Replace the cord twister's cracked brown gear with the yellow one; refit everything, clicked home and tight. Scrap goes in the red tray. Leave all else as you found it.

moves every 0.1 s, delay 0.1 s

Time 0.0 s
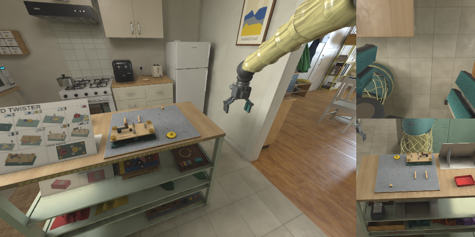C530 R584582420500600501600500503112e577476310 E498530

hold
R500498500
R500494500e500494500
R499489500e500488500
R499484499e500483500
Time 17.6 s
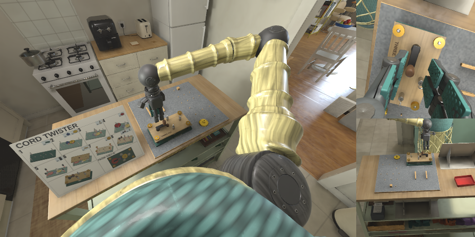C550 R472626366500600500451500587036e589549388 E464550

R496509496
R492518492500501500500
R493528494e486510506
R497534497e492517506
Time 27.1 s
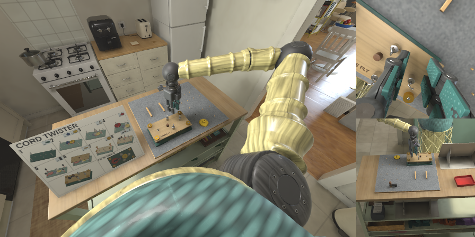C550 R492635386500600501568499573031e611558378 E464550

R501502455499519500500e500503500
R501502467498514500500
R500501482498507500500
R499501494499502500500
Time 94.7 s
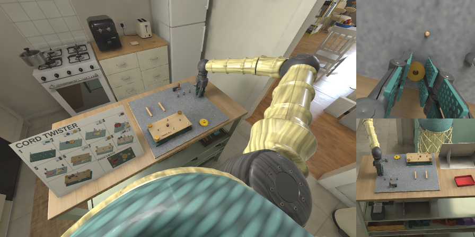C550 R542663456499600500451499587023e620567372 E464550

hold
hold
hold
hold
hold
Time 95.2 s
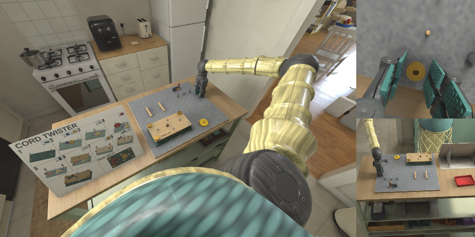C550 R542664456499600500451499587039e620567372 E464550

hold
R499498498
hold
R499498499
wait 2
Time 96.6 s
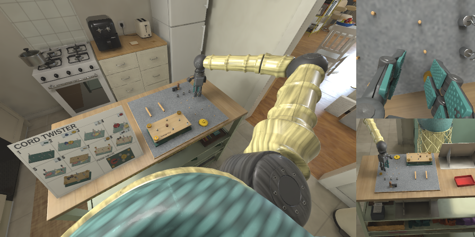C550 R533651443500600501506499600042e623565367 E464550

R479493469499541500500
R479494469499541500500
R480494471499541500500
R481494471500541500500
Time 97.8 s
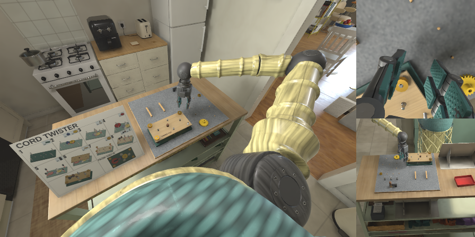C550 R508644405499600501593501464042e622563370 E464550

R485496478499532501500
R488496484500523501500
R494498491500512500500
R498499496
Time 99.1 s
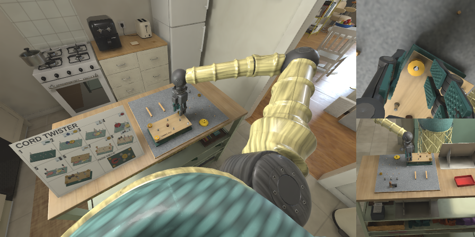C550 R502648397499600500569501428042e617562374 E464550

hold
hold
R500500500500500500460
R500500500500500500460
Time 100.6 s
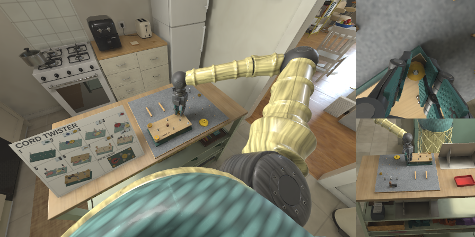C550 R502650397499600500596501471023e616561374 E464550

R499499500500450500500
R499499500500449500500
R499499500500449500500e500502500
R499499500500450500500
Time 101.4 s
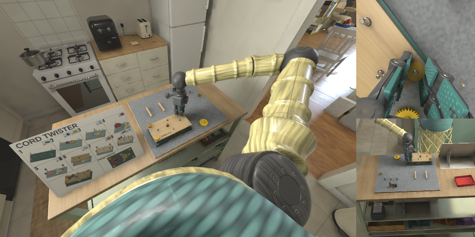C550 R502651397499600501531500595023e616561374 E464550

R499499499500450500500
R499499499500450500500
R499499500500449500500e500502500
R499499500500449500500
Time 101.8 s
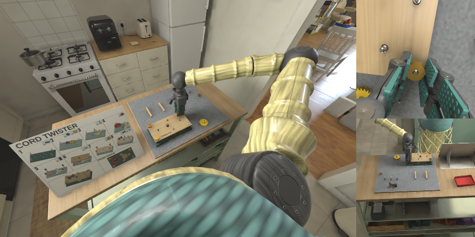C550 R502651396500600500456500590023e616561374 E464550

R499499500500449500500
R499499500500449500500
R499499500499449500500e501501500
R499499500499449500500
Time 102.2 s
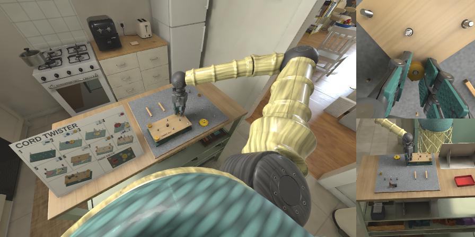C550 R502650397500600501406499533023e616560374 E464550

R499499500500449500500
R499499500500449500500
R499499500500450501500e501502499
R499499500500451501500
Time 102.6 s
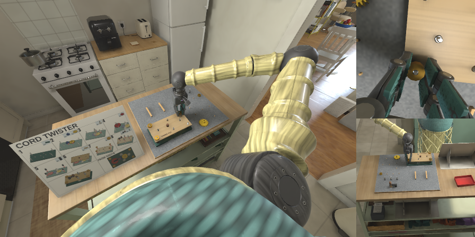C550 R502651397500600500410500457023e616560375 E464550

R499499500500467500500
R499499500500487500513
hold
R500500499
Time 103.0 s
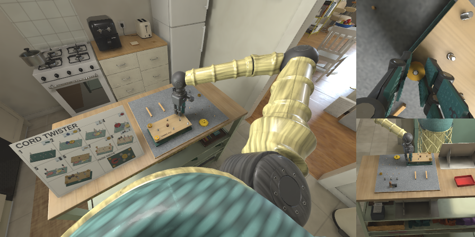C550 R502650397500600501441500419027e616560374 E464550

hold
R500500499500501500500
R499499500500517500500
R499499500500537500500
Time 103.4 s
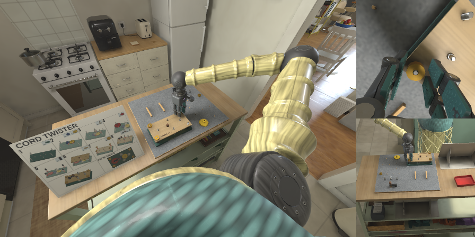C550 R502651397499600501440500420036e616560374 E464550

R500500499500547500500e502503499
R500500499500549500500
R500500499500550500500
R499499500500550500500e501501500
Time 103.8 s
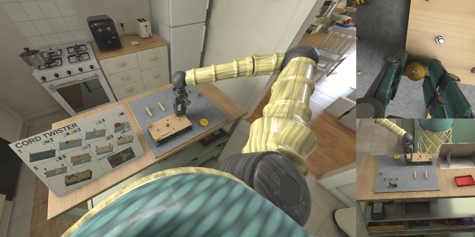C550 R502650397499600500404499472036e616560374 E464550

R499499499500549500500
R500500499500549499500
R500500500500550499500
R499500500500550500500e500502500
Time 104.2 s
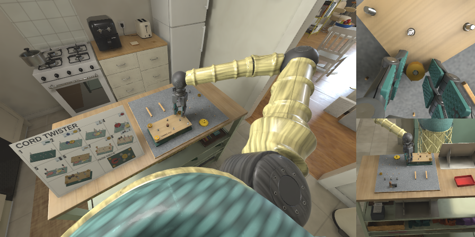C550 R502650397499600500411500546036e616561374 E464550

R499499499500549500500
R500499499500549500500
R500499500501550500500e502502499
R499500499500550500500
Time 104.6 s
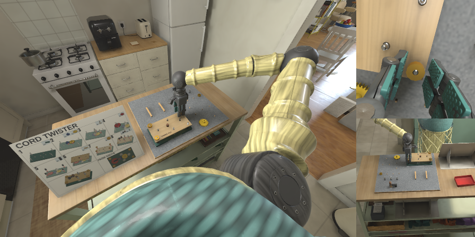C550 R502650397499600500467500594036e616561374 E464550

R499500499500550500500
R500500500500549499500
R500499500500549500500e499502500
R499499499500549500500
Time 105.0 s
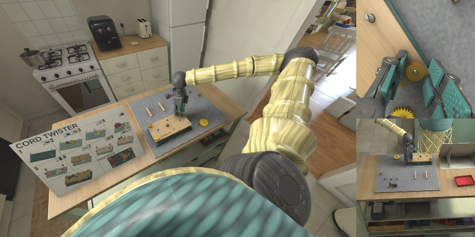C550 R502651397499600500541500591036e616561374 E464550

R500500499500550500500
R500500500500550500500e502502499
R499499500500549500500
R499499499500549500500
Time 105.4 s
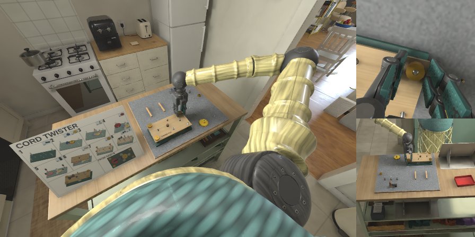C550 R502651397499600500593501537036e617562374 E464550

R499500499500550500500e500502500
R500500499500550500500
R500500500500550500500
R500499500500549500500
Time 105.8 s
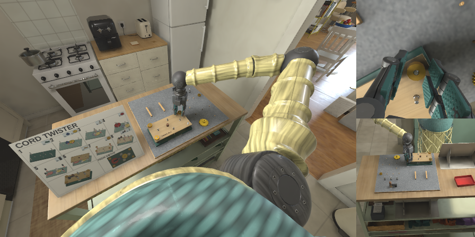C550 R502650397499600500593501463036e617562374 E464550

R499499499500549500500e500502500
R499499499500543500500
R500500499500525500500
hold
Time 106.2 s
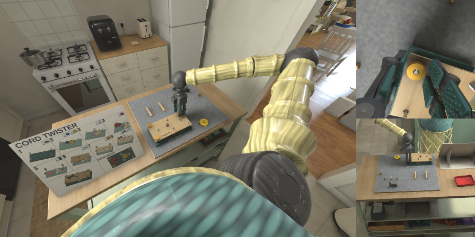C550 R502650397499600501546501411036e617562374 E464550

hold
R499499500500499500464
hold
hold
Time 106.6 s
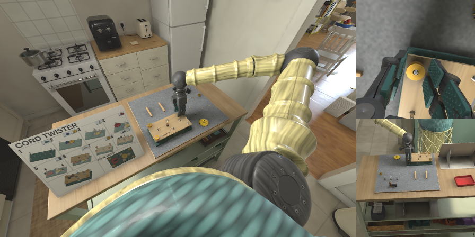C550 R502650397499600501540501408034e617561374 E464550

hold
hold
R499500499500485500500
R499500499500465500500
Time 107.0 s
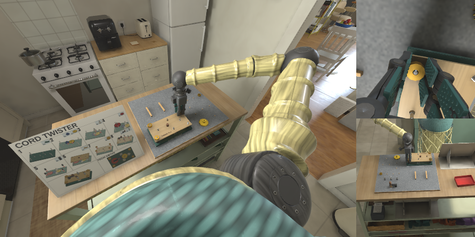C550 R502650397499600501540501409023e617561374 E464550

R499500499500453500500e501501500
R499500499500450500500
R499500499500451500500
R499500499500451500500
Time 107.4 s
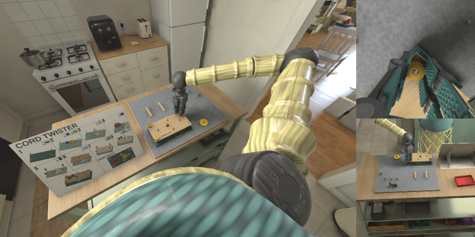C550 R502650397499600500587501450023e617562374 E464550

R499500499500450500500e500502500
R499500499500450500500
R499500499500450500500
R499500499500450500500
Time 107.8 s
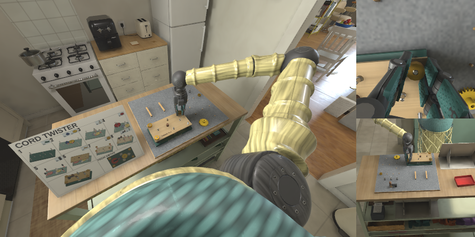C550 R502650397499600500597501523023e616561374 E464550

R499500499500450500500e501501500
R499500499500450500500
R499500499500451500500
R499500499500451500500
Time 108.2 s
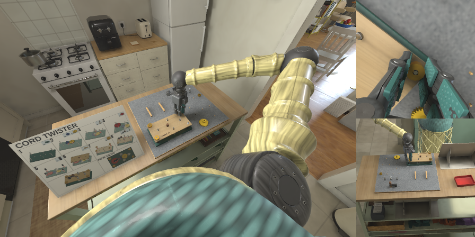C550 R502650397499600500554500584023e616561374 E464550

R499500499500450500500e501502500
R499500499500450500500
R499500499500451500500
R499500499500451500500
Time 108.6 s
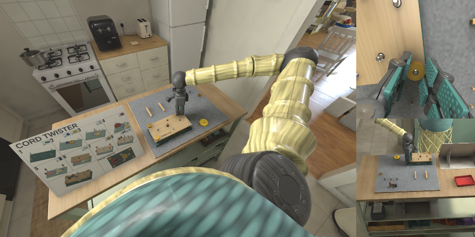C550 R502650397499600500482499598023e616561374 E464550

R499500499500450500500e500502500
R499500499499450500500
R500500499499450500500
R499500499500450500500
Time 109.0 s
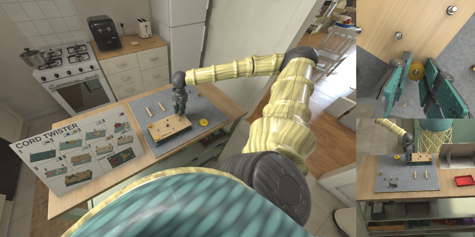C550 R502650397499600500419499559023e616561374 E464550

R499500499500451500500e501502500
R499500499500451500500
R500500499500450500500
R499500499500450500500
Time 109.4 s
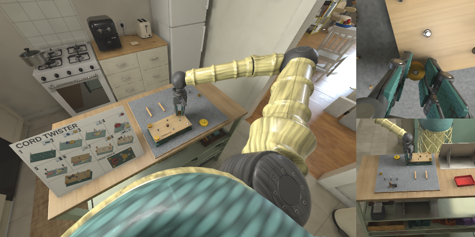C550 R502650397500600501401500487023e616561374 E464550

R499500500500450500500e500501500
R499500500499455500500
R499500500500474500500
R499500499500492500513
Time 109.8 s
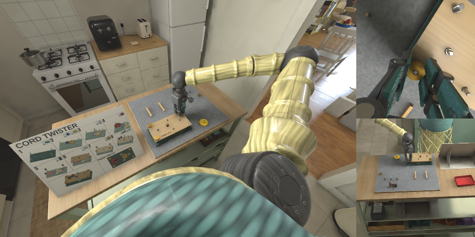C550 R502650397499600500435500424023e616560374 E464550

hold
R500500499500500500500
R500500500
R500499500500505500500
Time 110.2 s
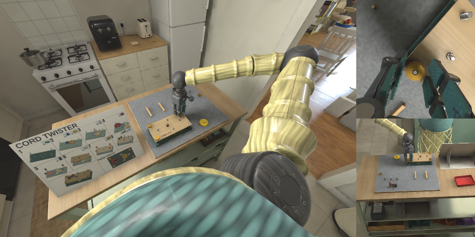C550 R502650396500600500441500419036e616560374 E464550

R499499500500523500500
R499500499500541500500e500502500
R499500499500549500500
R500500499500550500500
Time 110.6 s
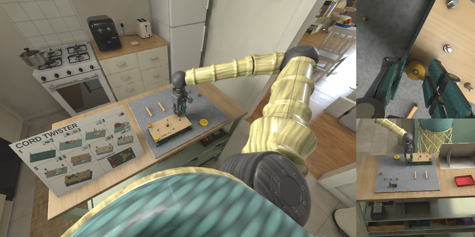C550 R502650397499600500418500443036e616560374 E464550

R500499500500549500500e500502500
R500499500500549500500
R500500499500550500500
R499500499500550499500
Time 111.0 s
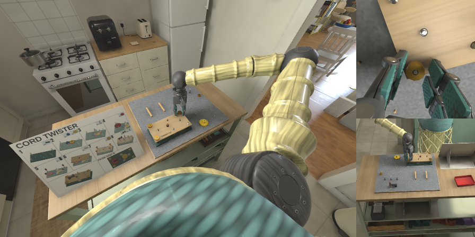C550 R502651397499600500401499515036e616561374 E464550

R499499499500549499500e498502501
R499499500501549500500
R500500500500550500500
R500499500500550500500
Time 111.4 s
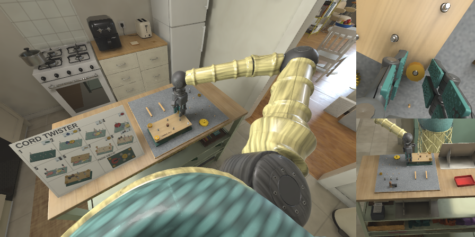C550 R502650397499600500439499579036e616561374 E464550

R499500499500549500500e500502500
R499500499500549500500
R500500499500550500500
R500499500500550500500e499501500
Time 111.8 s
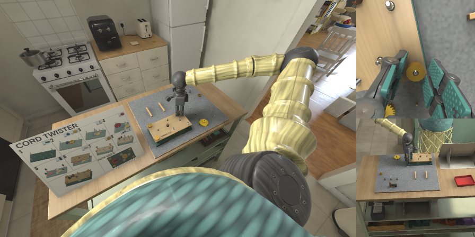C550 R502650397499600500510500599036e617561374 E464550

R500499500500549499500
R500500499500549499500
R499500499500549500500e500502500
R499499499500549500500
